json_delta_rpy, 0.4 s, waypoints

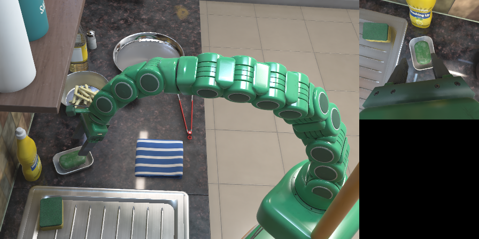R 645 544 116, 23 44 -87, 93 -36 6, 58. Camera -104 958 1231, 42 -49 -76, -70 -71 7

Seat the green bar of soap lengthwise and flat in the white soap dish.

{"arm": {"position": {"x": -18.2, "y": -19.7, "z": 16.4}, "rotation": {"roll": -1.1, "pitch": -1.0, "yaw": -0.5}}}
